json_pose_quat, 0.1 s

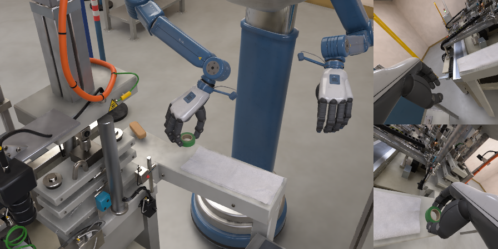R 708 120 72, 3 -2 -100, 92 -38 3, 52, tips 21 29 176, 30 101 178, 6 102 178, -18 95 173, -39 98 155. L 451 513 154, 19 9 -98, -87 -45 -21, 24, tips 21 -43 177, 30 -89 178, 6 -89 178, -18 -90 173, -39 -92 155. Camera 1650 828 1087, -62 -47 -63, -60 80 -1
{"right": {"position": [0.708, 0.120, 0.072], "rotation": [0.017, 0.830, 0.557, 0.005], "gripper": 0.052, "thumb": [0.021, 0.029, 0.176], "index": [0.030, 0.101, 0.178], "middle": [0.006, 0.102, 0.178], "ring": [-0.018, 0.095, 0.173], "little": [-0.039, 0.098, 0.155]}, "left": {"position": [0.451, 0.513, 0.154], "rotation": [0.089, -0.850, 0.516, -0.055], "gripper": 0.024, "thumb": [0.021, -0.043, 0.177], "index": [0.030, -0.089, 0.178], "middle": [0.006, -0.089, 0.178], "ring": [-0.018, -0.090, 0.173], "little": [-0.039, -0.092, 0.155]}}

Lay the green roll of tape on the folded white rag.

{"right": {"position": [0.706, 0.161, 0.080], "rotation": [0.016, 0.805, 0.593, 0.009], "gripper": 0.037, "thumb": [0.024, 0.063, 0.168], "index": [0.029, 0.080, 0.173], "middle": [0.006, 0.090, 0.175], "little": [-0.039, 0.097, 0.155]}, "left": {"position": [0.451, 0.514, 0.154], "thumb": [0.021, -0.044, 0.177], "middle": [0.006, -0.090, 0.178]}}
